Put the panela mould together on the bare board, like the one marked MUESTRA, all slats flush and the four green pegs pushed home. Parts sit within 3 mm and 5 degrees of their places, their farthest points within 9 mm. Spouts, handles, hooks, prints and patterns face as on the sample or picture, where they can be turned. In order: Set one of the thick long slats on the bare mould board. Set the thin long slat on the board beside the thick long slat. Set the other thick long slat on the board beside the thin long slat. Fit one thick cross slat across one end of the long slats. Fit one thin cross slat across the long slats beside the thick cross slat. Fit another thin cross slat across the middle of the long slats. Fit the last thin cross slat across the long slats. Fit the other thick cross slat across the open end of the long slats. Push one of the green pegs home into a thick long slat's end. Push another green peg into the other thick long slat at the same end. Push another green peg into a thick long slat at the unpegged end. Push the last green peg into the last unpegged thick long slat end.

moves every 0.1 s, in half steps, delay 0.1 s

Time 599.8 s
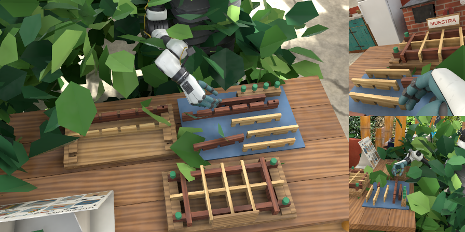C557 R528761444579561511514500401022t515528624i523565626m507565626r490540566l478539560e470763536

hold
hold
R510504502502498509500
R518510500505498519500
R530516498508496528500
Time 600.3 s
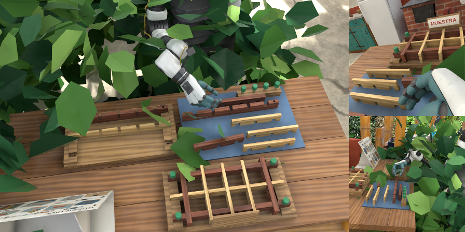C557 R528762444577563513515502401022t515528624i523565626m507565626r490540566l478539560e474762535

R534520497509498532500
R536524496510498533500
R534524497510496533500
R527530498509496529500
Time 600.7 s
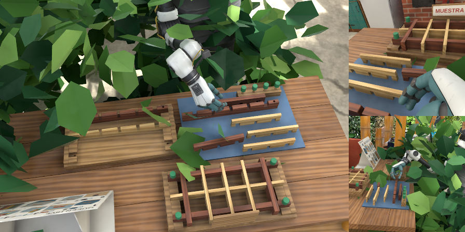C557 R534768443562577518515511402022t515528624i523565626m507565626r490540566l478539560e490759531

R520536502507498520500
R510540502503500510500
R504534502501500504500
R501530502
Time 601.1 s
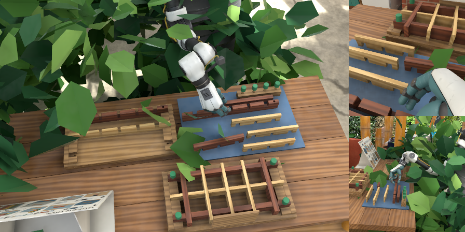C557 R537775443552582523515517403022t515528624i523565626m507565626r490540566l478539560e496758531

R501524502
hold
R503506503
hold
